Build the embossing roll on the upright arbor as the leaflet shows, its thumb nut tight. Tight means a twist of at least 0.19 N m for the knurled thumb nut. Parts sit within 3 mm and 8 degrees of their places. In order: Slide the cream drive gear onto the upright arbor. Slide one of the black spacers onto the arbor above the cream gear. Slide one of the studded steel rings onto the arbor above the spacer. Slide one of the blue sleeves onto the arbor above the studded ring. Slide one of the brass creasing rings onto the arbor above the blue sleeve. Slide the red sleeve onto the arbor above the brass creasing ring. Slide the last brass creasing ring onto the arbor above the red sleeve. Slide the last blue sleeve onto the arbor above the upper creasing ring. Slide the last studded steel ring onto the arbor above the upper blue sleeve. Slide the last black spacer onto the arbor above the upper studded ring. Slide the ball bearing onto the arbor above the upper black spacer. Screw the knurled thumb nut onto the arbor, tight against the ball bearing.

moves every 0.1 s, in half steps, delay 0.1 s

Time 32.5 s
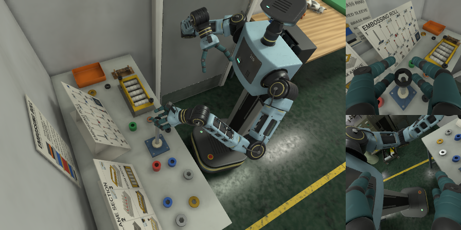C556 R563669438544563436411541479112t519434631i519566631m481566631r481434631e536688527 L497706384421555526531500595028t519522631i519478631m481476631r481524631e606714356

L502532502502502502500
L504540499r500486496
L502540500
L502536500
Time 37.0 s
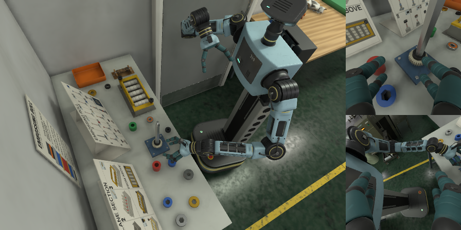C556 R563669438544563436411541479112t519434631i519566631m481566631r481434631e536688527 L516760365416554510512499599065t519540631i519460631m481460631r481540631e638723361

L530506390498456500500
L524506392498454500500
L521508393500454500500
L519508393500454500500
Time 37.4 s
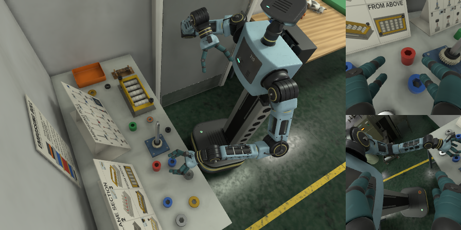C556 R563669438544563436411541479112t519434631i519566631m481566631r481434631e536688527 L520761345417554488485500599065t519540631i519460631m481460631r481540631e641727367

L519508393500454500500e477522536
L518508391500454500500
L519506387500454500500
L522506382498456500500
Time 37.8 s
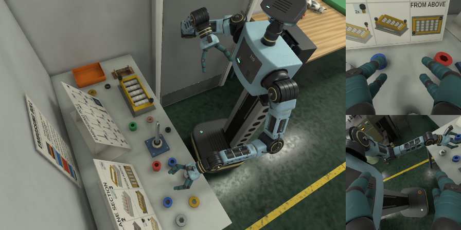C556 R563669438544564436411541479112t519434631i519566631m481566631r481434631e536688527 L523762325423554466459499591065t519540631i519460631m481460631r481540631e637730372

L524504380498460498500
L526502381498466498500e460496487
L529502383500476500500e473482463
L531500386
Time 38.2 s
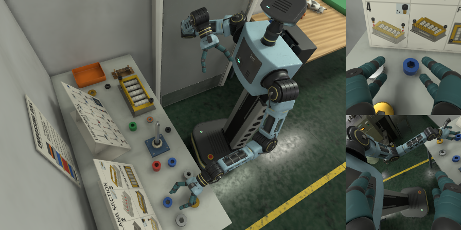C556 R563669438544563436411541479112t519434631i519566631m481566631r481434631e536688527 L528763303432554451442500581065t519540631i519460631m481460631r481540631e630729370

L529500401
L523500423
L516500455
hold
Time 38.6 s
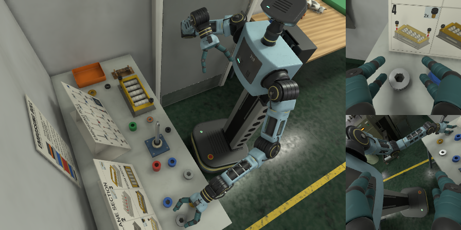C556 R563669438544564436411541479112t519434631i519566631m481566631r481434631e536688527 L532764288432554450440500580065t519540631i519460631m481460631r481540631e630724361

L505498497
hold
hold
L498518500t500497500i500503500m500502500r500497500
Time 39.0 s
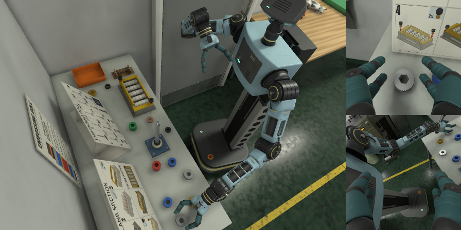C556 R563669438544564436411541479112t519434631i519566631m481566631r481434631e536688527 L532764287433554450440500580065t519540631i519460631m481460631r481540631e630724361

L494540499500500498500i500505500m500506500r500494500
L494552499i500502500m500502500r500498500
L494548499t500496500i500506500m500506500r500494500
L498530500t500499500i500499500m500499500r500501500
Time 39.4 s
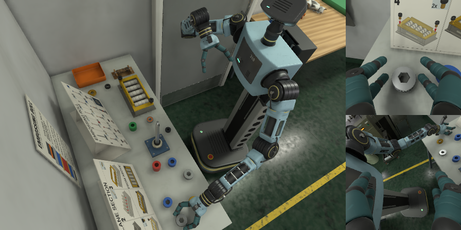C556 R563669438544564436411541479112t519434631i519566631m481566631r481434631e536688527 L531772286433554450440500580058t519537631i519463631m481464631r481536631e626724361

Li500499500
Lt500502500
L502498502t500501500
hold
Lt500494500i500506500m500506500r500494500
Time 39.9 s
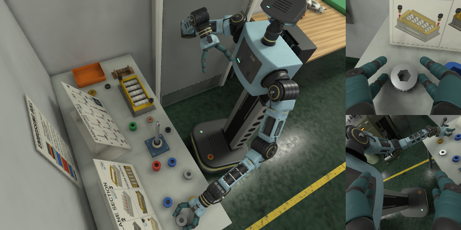C556 R563669438544564436411541479112t519434631i519566631m481566631r481434631e536688527 L531774286433554450440500580059t519537631i519463631m481463631r481537631e625723361

Lt500488500i500512500m500512500r500488500
Lt500488500i500512500m500512500r500488500
Lt500499499i500504499m500504499r500495499
Lt500493497i500514495m500517495r500481495
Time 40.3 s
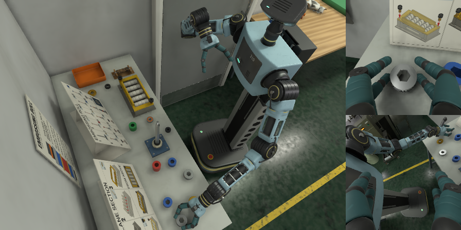C556 R563669438544564436411541479112t519434631i519566631m481566631r481434631e536688527 L531774286433554450440500580037t519527631i519473631m481468631r481533632e625723361

Lt500485494i500527489m500532488r500467488
Lt500478491i500534484m500540482r500459482
Lt500485494i500523489m500539483r500460483
Lt500498500i500504499m500533488r500466487
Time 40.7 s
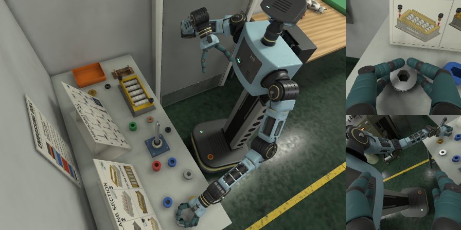C556 R563669438544564437411541479112t519434631i519566631m481566631r481434631e536688527 L531774286433554450440500580000t519510624i519499620m481470631r481531631e625723361

Lt500514507i500476511m500507501r500492500
Lm500508500r500490500
Lm500510500r500489500
Li500491502m500512499r500487499
